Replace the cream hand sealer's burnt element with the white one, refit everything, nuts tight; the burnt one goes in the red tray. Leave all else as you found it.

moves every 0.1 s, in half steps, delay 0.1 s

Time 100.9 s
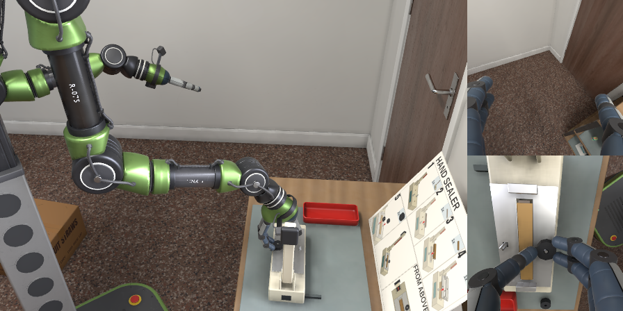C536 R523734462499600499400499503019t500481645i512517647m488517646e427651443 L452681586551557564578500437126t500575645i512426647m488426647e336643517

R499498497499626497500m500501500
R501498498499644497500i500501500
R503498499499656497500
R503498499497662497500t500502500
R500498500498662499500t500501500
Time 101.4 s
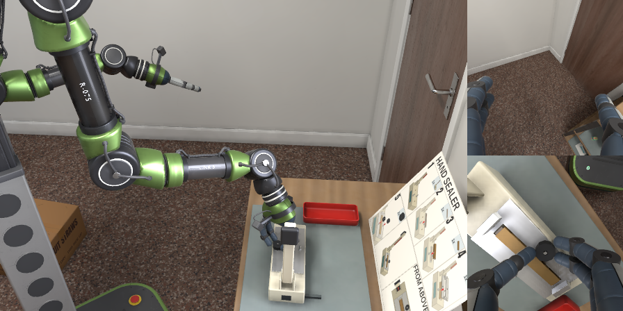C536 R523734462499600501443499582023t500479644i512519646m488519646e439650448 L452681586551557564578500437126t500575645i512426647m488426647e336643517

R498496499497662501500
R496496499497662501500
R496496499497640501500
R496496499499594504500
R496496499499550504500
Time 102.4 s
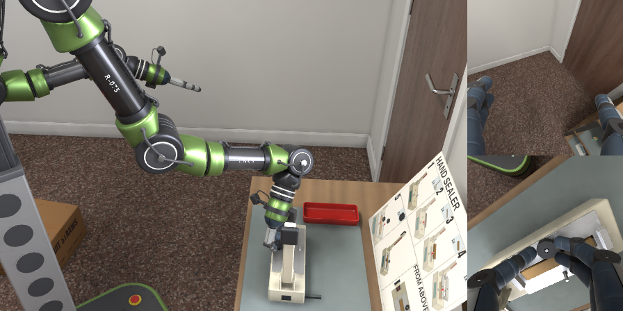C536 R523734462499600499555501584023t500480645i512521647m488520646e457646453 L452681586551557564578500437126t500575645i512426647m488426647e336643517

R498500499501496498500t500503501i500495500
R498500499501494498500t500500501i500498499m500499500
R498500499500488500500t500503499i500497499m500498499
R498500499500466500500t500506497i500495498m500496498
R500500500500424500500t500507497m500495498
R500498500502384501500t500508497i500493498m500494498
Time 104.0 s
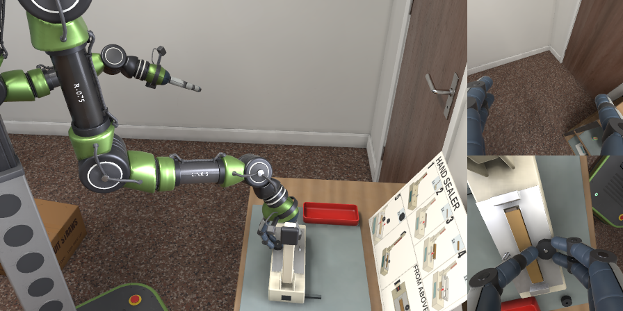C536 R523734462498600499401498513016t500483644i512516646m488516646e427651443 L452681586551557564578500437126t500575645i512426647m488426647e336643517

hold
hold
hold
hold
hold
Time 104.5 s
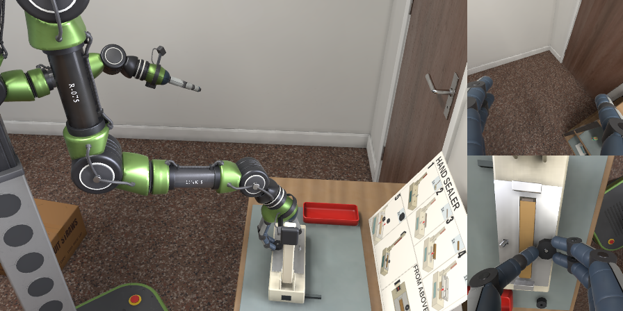C536 R524734462500600499400500493016t500483644i512516647m488516646e426651443 L452681586551557564578500437126t500575645i512426647m488426647e336643517

R499500497500504500500t500505498i500495498m500496499
R499500497500512500500t500501500i500499500m500499500
R496500499500540500500t500499500i500501500m500501500
R497500497502568501500t500497500i500503500m500502500
R499500497502594501500m500502500
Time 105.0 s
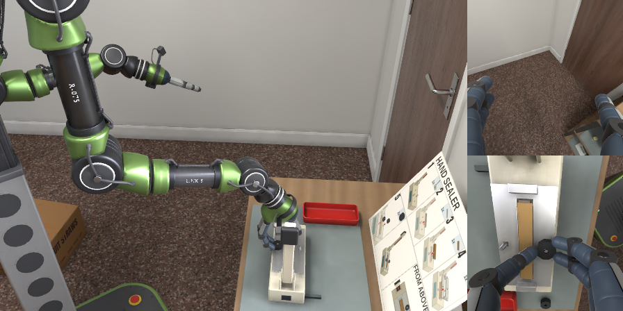C536 R523734462499600499400500509020t500480645i512518647m488518646e427651443 L452681586551557564578500437126t500575645i512426647m488426647e336643517

R499500497500618500500
R501498498498640499500
R501498498497654497500
R503496499497660497500
R501496498497662497500t500501500
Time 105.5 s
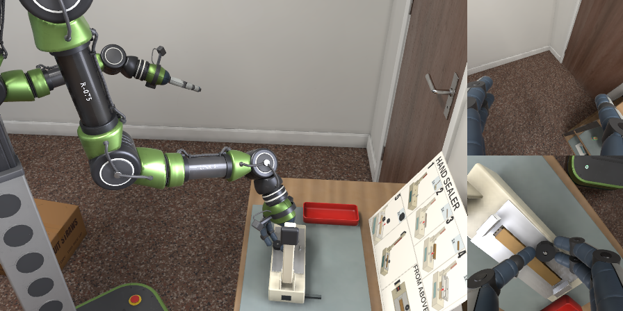C536 R523735462499600501445499584023t500479645i512520647m488519646e437651447 L452681586551557564578500437126t500575645i512426647m488426647e336643517

R501496498498662499500t500501500
R498496499497662501500
R498496499499654502500
R496496499499614502500t500499500i500501500m500501500
R496496499
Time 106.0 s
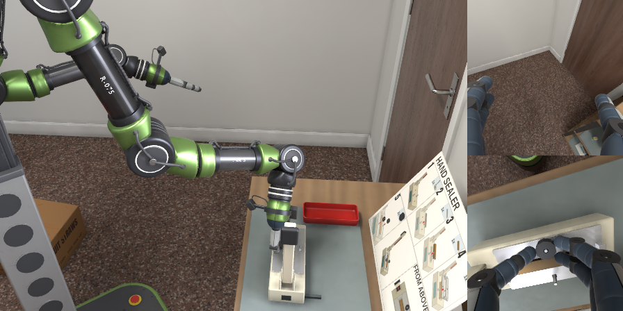C536 R523734462501600500544500590023t500480645i512520647m488520646e454647452 L452681586551557564578500437126t500575645i512426647m488426647e336643517

R496498499499528502500i500501500
hold
Rt500499501m500501500
hold
Rt500502501i500496500m500496500
R498498499500498500500t500504500i500495500
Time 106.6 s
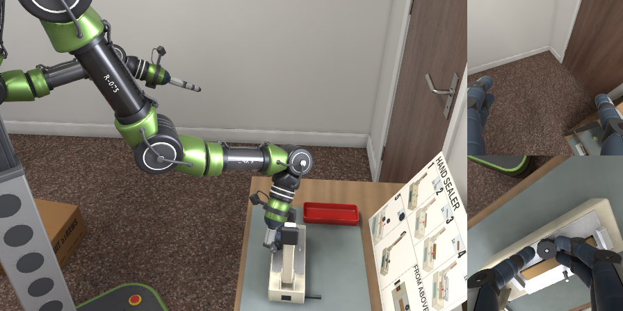C536 R523734462500600499554501584026t500478645i512521647m488521646e456646453 L452681586551557564578500437126t500575645i512426647m488426647e336643517

R498498499500496500500t500505500m500495500
R498498499500490500500t500503499i500498499m500499499
R498498499500480500500t500506497i500495498m500496498
R498500499500442500500t500510496i500492497m500493497
R500498500502400501500t500510496i500491497m500492497
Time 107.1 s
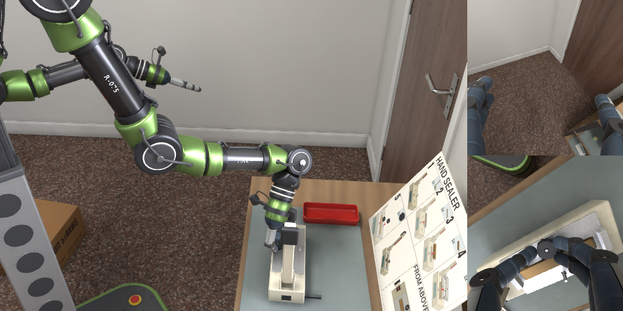C536 R523734462500600499549501587019t500482645i512518647m488518646e455647452 L452681586551557564578500437126t500575645i512426647m488426647e336643517

R499498502500366500500t500510497i500490497m500491498
R499498502500348500500i500491497m500492498
R497498501498342499500t500510496
R498498499498340499500t500511496m500493498
R498498499498340499500
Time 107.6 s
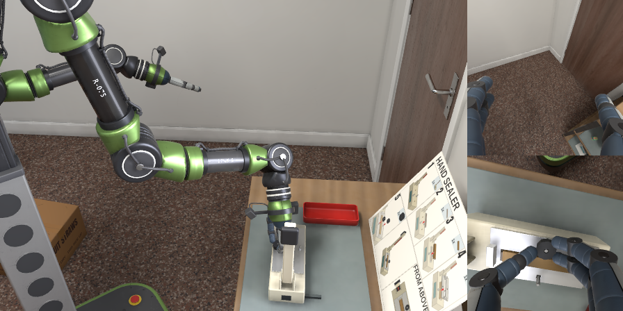C536 R523734462499600501462499592018t500482645i512517646m488516646e440650448 L452681586551557564578500437126t500575645i512426647m488426647e336643517

R498498499499342497500
R498498499499356497500
R496498499501372496500
R496498499501390496500
R499498497501422496500
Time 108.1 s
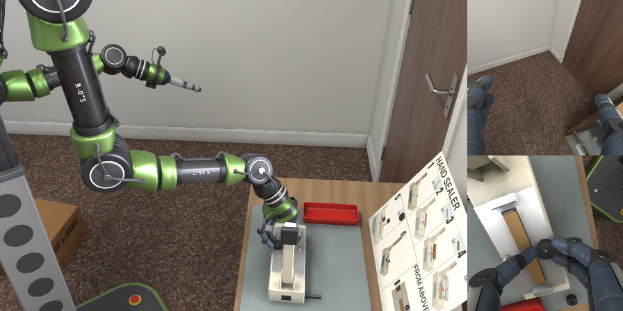C536 R524734462498600499402498519018t500482645i512517646m488516646e428651444 L452681586551557564578500437126t500575645i512426647m488426647e336643517

hold
hold
hold
R499498497
hold
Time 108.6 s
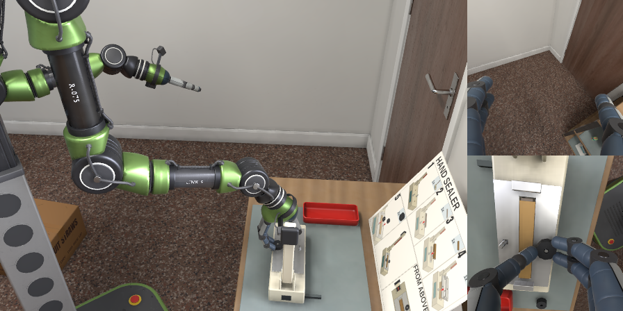C536 R524734462500600499400500493018t500482645i512517646m488517646e426651443 L452681586551557564578500437126t500575645i512426647m488426647e336643517

Rt500508497i500494498m500495498
R499498497500504500500t500503499i500498499m500498499
R499498497500512500500t500499500i500501500m500501500
R497498497500540500500t500498500i500502500m500502500
R497498497502568501500t500498500i500502500m500502500
R499500497501594498500
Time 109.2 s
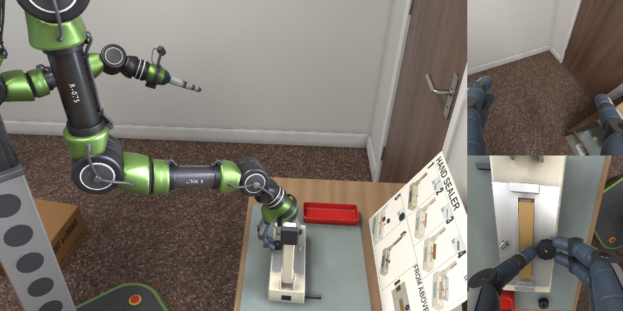C536 R523734462499600499400499504022t500480645i512518646m488519646e427651443 L452681586551557564578500437126t500575645i512426647m488426647e336643517

R500498500501618498500t500499500
R501498498499638497500
R501498498499652497500
R503498499499660497500
R503496499496662499500
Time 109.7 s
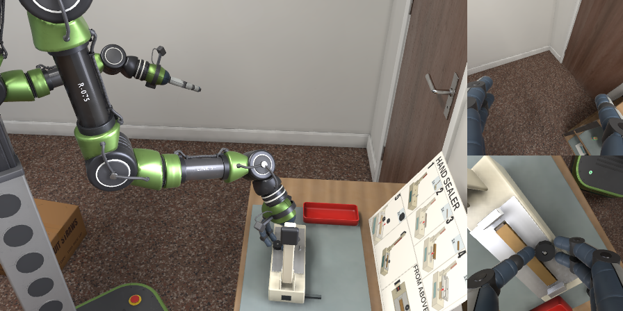C536 R523734462499600501428499570024t500478645i512520647m488520646e434651446 L452681586551557564578500437126t500575645i512426647m488426647e336643517

R501496498498662499500t500501500i500501500m500501500
R498496499497662501500
R496496499499654502500t500500501m500501500
R496496499499614504500t500499500i500501500
R496496499499568504500t500499500
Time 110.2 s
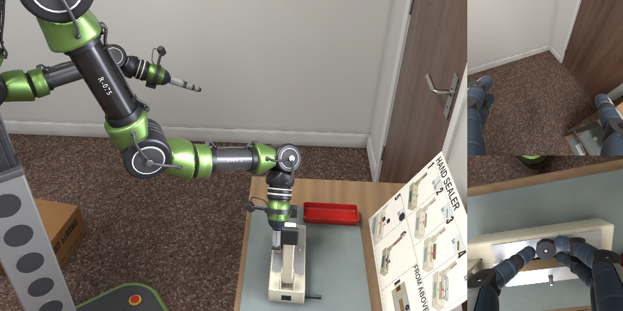C536 R523734462501600500537500593025t500479645i512520647m488521647e454647452 L452681586551557564578500437126t500575645i512426647m488426647e336643517

hold
hold
hold
hold
R498500499500498500500t500504500i500496500m500496500
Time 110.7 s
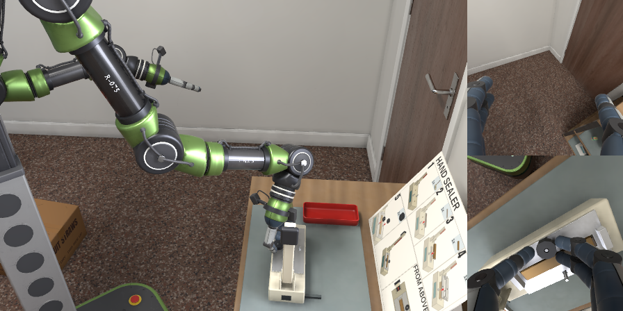C536 R523734462500600499555501584026t500478645i512521647m488521647e457646453 L452681586551557564578500437126t500575645i512426647m488426647e336643517

R498500499500494500500i500495500m500495500
R498500499500490500500t500504500i500495500
R498498499500478500500t500502499i500498499m500499499
R498500499500442500500t500506497i500495498m500496498
R498500499502398501500t500510496i500492497m500493497
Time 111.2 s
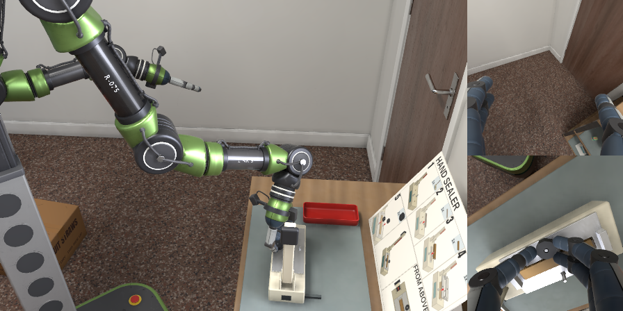C536 R523734462499600499545501590019t500481645i512519647m488517646e455647453 L452681586551557564578500437126t500575645i512426647m488426647e336643517

R500498500502366501500i500491497
R498498499500348500500t500510497i500491497
R498498499499342497500
R498498499499340497500i500491497
R498498499499340497500
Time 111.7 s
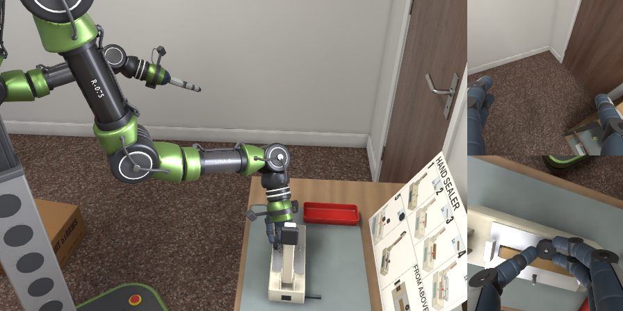C536 R524734462499600500452499588017t500482644i512518646m488516645e439650448 L452681586551557564578500437126t500575645i512426647m488426647e336643517

R498498499499342497500
R498498499499356497500
R496498499501372496500
R497498497501390496500
R499498497501424496500
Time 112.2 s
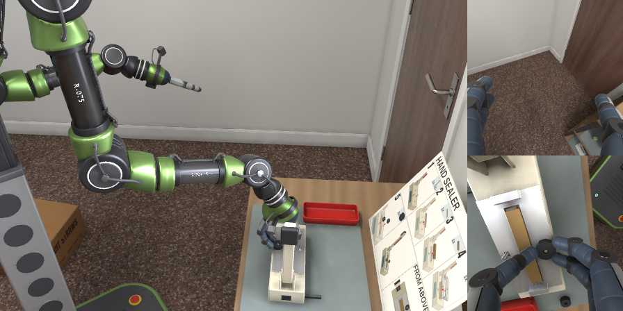C536 R523734462498600499401498512017t500482645i512517646m488515645e428651443 L452681586551557564578500437126t500575645i512426647m488426647e336643517

R499498497501456496500
hold
hold
R499498497
hold
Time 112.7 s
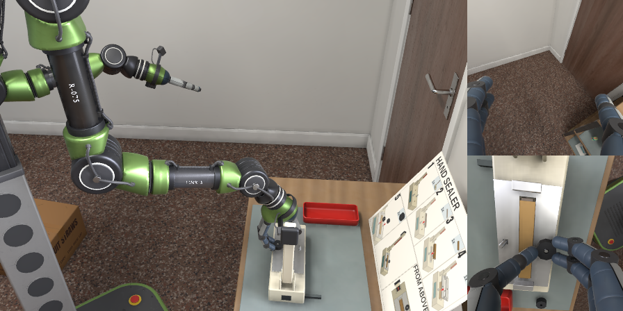C536 R523734462500600499400500493017t500482645i512517646m488515645e426651443 L452681586551557564578500437126t500575645i512426647m488426647e336643517

hold
R499498497500504500500t500507498i500493498m500496499
R499498497500512500500t500502499i500498499m500499499
R497498497500540500500t500499500i500501500m500501500
R497498497500568500500t500498500i500502500m500502500
R499498497500594500500i500502500
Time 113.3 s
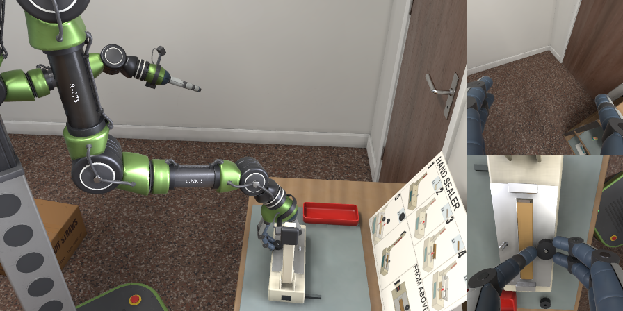C536 R523734462499600499400499508021t500480645i512519646m488517646e427651443 L452681586551557564578500437126t500575645i512426647m488426647e336643517

R499500497500620500500
R501500498499640497500
R501498498499654497500
R503496499497660497500
R501496498497662497500
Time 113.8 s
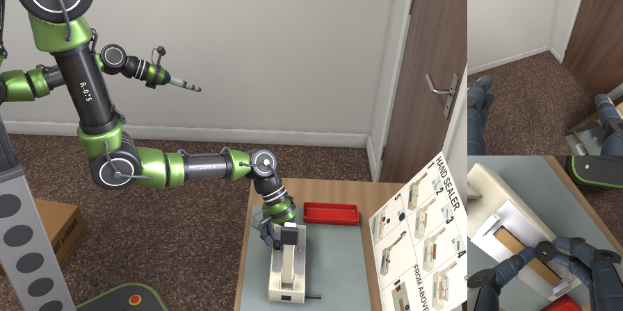C536 R523734462499600501445499584023t500479645i512520646m488518646e437651447 L452681586551557564578500437126t500575645i512426647m488426647e336643517

R501496498498662499500
R498496499498662499500
R498496499499654502500
R496496499499614504500m500501500
hold
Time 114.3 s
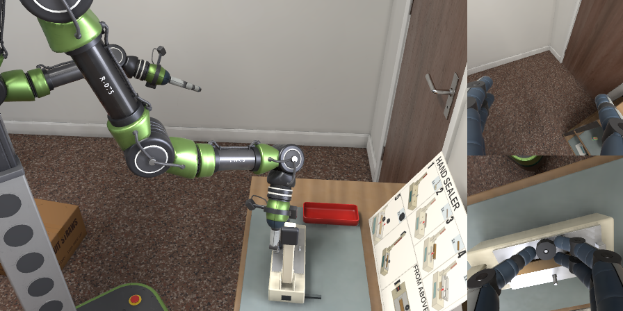C536 R523734462501600500544500590023t500480645i512520646m488519646e454647452 L452681586551557564578500437126t500575645i512426647m488426647e336643517

R498498499499528502500
hold
R498498499t500499500
Ri500501500m500501500
Rt500502501i500496500m500497501
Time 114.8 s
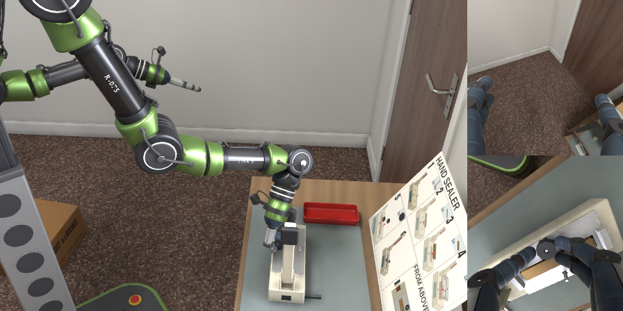C536 R523734462500600499554501584024t500479645i512520646m488520646e456646453 L452681586551557564578500437126t500575645i512426647m488426647e336643517

R498500499502498501500t500503501
R498500499502496501500t500504500i500496500m500496500
R498498499500490500500t500502499i500499499m500499499
R498498499500480500500t500506497i500496498m500496498
R500500500500440500500t500510496i500492497m500493497
R500498500500398500500m500492497
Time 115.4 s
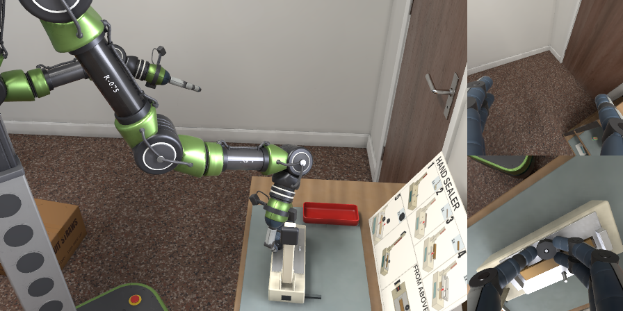C536 R523734462500600500549501587019t500482645i512518646m488518646e455647452 L452681586551557564578500437126t500575645i512426647m488426647e336643517

R500498500500366500500t500510497i500492498m500492498
R500498500500350500500
R500498500498344499500
R498498499499340497500
R498498499499340497500
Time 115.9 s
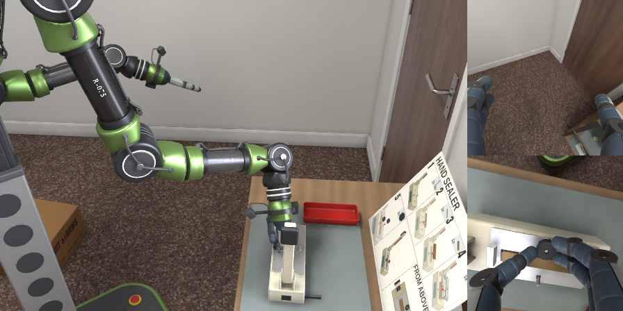C536 R523734462499600500472499596017t500482645i512517646m488517646e443650449 L452681586551557564578500437126t500575645i512426647m488426647e336643517

R498498499501342498500
R498498499499356497500
R498498499501372496500
R498498499501390496500
R499498497501424496500
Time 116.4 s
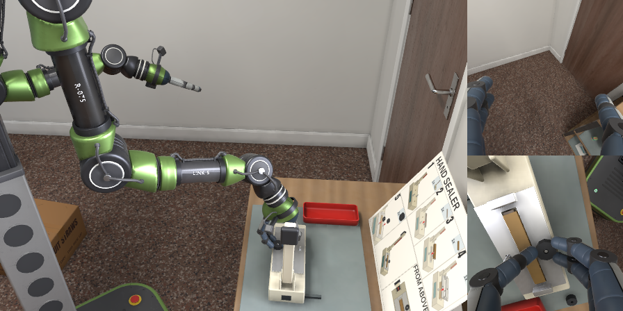C536 R523734462498600499402498519017t500482645i512516646m488516646e428651443 L452681586551557564578500437126t500575645i512426647m488426647e336643517

R499498497501456496500
hold
hold
hold
hold
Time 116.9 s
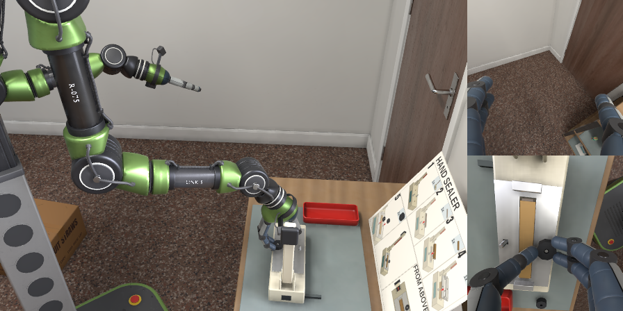C536 R524734462500600499400500493017t500482645i512516646m488517646e426651443 L452681586551557564578500437126t500575645i512426647m488426647e336643517

R499498497500504500500t500507497i500495498m500494498
R499498497500514500500t500502499i500498499m500498499
R496500499500540500500t500499500i500501500m500501500
R497500497502570501500t500498500i500502500m500502500
R499500497502594501500t500497500i500503500m500503500
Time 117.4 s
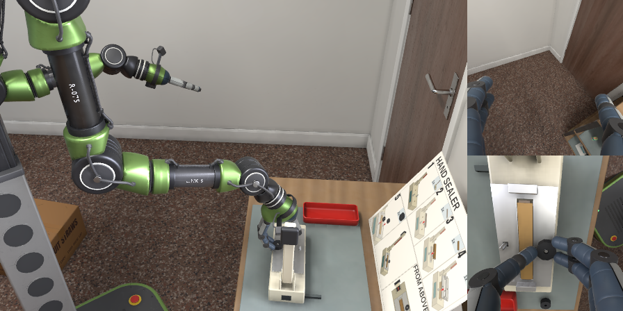C536 R523734462499600499400499509020t500480645i512517646m488518647e427651443 L452681586551557564578500437126t500575645i512426647m488426647e336643517

R499500497500618500500m500502500
R501498498499638497500
R501496498497654497500
R503496499497660497500
R503496499497662497500t500501500i500501500m500501500
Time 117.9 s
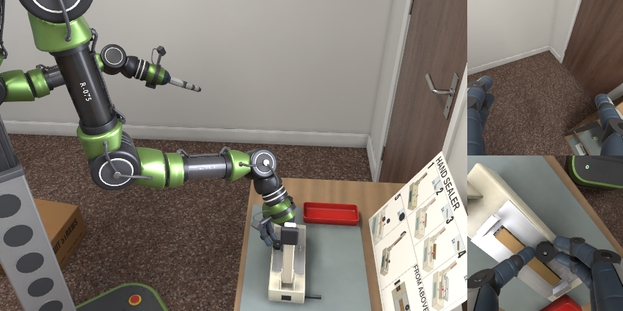C536 R523734462499600501445499583025t500478645i512520646m488520647e437651447 L452681586551557564578500437126t500575645i512426647m488426647e336643517

R501498498498662499500t500500501
R498498499497662501500
R496496499499654502500t500499500i500501500
R496496499499614502500
R496496499
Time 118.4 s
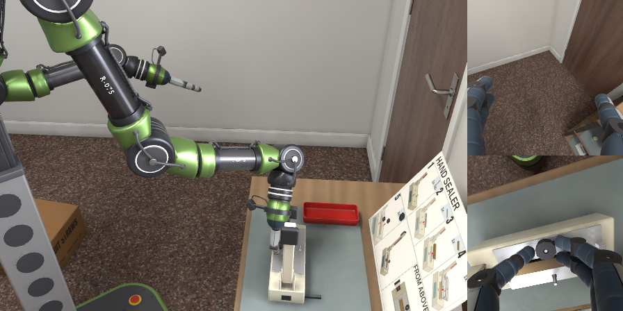C536 R523734462501600500537500593026t500478645i512521646m488521647e451648452 L452681586551557564578500437126t500575645i512426647m488426647e336643517

hold
R497498501501510503500
hold
hold
R498498499500498500500t500503500i500496500m500496500
